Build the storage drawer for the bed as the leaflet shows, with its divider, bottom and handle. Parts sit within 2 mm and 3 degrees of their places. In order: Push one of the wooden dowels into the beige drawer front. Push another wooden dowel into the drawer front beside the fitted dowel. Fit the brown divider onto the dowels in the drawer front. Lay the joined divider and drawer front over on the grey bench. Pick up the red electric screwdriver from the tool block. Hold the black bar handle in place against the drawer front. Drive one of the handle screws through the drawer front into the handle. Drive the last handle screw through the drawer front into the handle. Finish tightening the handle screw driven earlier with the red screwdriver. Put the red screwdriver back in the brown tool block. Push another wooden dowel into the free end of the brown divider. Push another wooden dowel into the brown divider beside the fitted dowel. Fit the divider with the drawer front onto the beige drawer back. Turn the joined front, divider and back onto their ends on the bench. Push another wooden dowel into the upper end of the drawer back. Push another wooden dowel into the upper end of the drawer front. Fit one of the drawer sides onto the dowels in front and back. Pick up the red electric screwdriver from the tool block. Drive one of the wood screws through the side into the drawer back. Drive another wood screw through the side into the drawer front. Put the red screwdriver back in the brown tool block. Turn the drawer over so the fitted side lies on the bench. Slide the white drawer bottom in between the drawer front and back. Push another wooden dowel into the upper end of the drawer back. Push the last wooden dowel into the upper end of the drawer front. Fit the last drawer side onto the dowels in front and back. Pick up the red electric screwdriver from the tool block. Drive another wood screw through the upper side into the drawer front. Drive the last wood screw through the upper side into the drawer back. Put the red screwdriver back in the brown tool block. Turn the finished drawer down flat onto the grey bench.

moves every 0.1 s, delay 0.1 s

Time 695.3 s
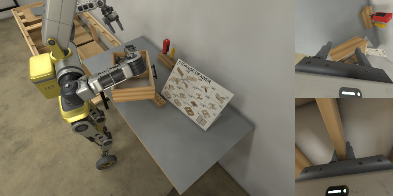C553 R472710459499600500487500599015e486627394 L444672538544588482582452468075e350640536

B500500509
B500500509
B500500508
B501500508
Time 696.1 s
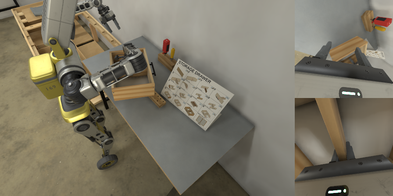C553 R469710464499600500482500598015e486627399 L437672541545588485583452472075e344640535

B500500506
B500500506
B500500506
B500500505
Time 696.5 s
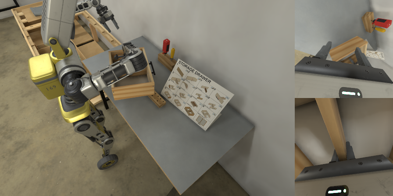C553 R468710465499600500480500598015e487627401 L435672542545588485584452474075e342640534

B500500504
B500500503
B500500503
B500500503
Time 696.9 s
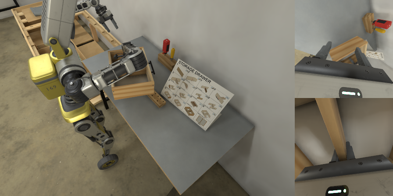C553 R468710466499600500479500598015e487627402 L434672543546588486584452474075e340640533

hold
hold
B500500501
B501500505
B501500515
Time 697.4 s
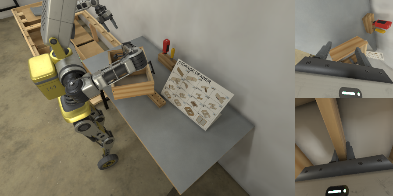C553 R468710467499600500479500598015e487627403 L433672543546588486584452475075e339640533

B501500530
R498494501 L498499500 B501500546
L497499500 B502500559
B502500567
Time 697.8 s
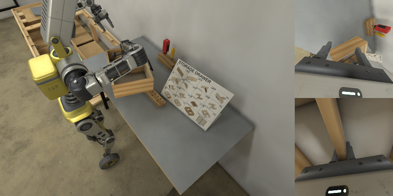C553 R463710473499600500471500596015e487627411 L423672547546588490586452482075e330640529

L498500500 B502500571
B502500570
B502500565
B502500557
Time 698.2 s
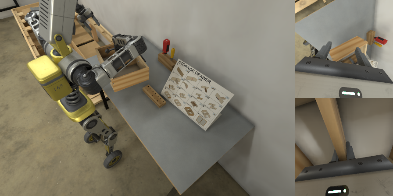C553 R447710490499600500450500586015e484627438 L391672552548588501588452502075e303640512

L501499499 B502500545
B501500529
B500500513
R502494499 L501499499
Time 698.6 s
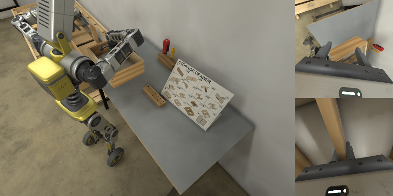C553 R437710497499600500440500580015e482627447 L374672552547588506587452512075e294640504

hold
hold
hold
hold
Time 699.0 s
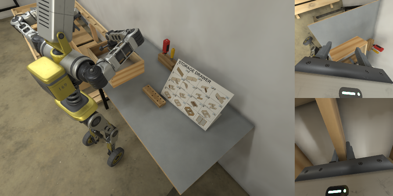C553 R438710497499600500440500580015e482627447 L375672552547588506587452512075e294640505

hold
R499501499
R499509499
R499521499
R499529501501499499500
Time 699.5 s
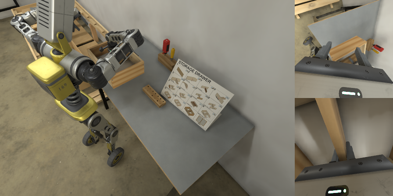C553 R438715497499600500440500580015e482631448 L375672552547588506587452512075e294640505

R498534500e492518508
R498532500e492517507
R499524499500500499500e494514505
R500517499e497512503
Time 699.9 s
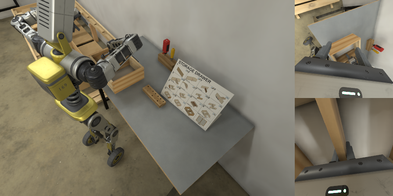C553 R437731497500600500440500580015e479640451 L375672552547588506587452512075e294641505

R499509500e497507502
R499505499e497506502 Le499501500
R500500500e500500500
Re499498501
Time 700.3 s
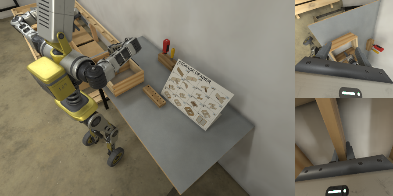C553 R437737497500600500440500580015e478644452 L375672552547588506587452512075e294640505

R500495499
R500500500500500499530
hold
hold
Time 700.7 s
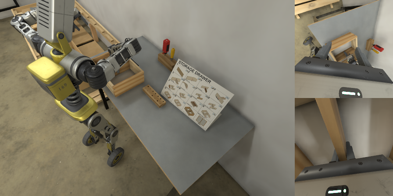C553 R437737498500600500440500580032e478644452 L375672552547588507587452512075e294640505

R500502498
R500501498
R500495499
R500487500
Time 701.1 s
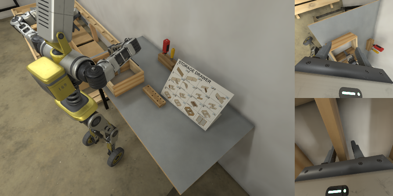C553 R437737497501600500440500580045e478643452 L375672552547588506587452512075e294640505

R500476500
R500467499e505477496
R500462499e505474495
R500463500e505476494
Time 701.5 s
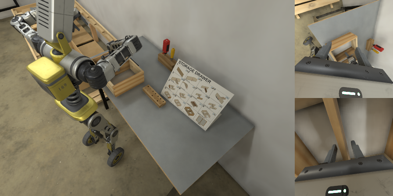C553 R437726497501600500439500580045e480635450 L375672552547588506587452512075e294641505

R500472500e504483495
R500482500e502490497
R500491500e501494498
hold
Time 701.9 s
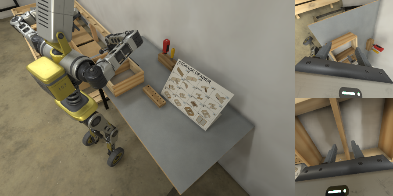C553 R437715497501600500440500580045e481629449 L375672552547588506587452512075e294640505

hold
hold
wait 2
R500501501
hold
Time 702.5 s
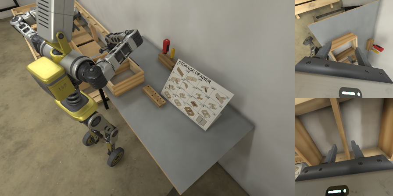C553 R437715497501600500440500580045e481630449 L375672552547588506587452512075e294640505

hold
hold
R506497496500504503500
R513493490500509507500
R524487483501517512500
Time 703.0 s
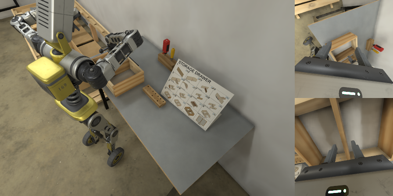C553 R439715496498600500443499582045e485629445 L374672552547588506587452512075e294640505

R532482477501524516500
R539478473501528519500e548499439
R541477471501529521500e543500430
R542476472502529521500
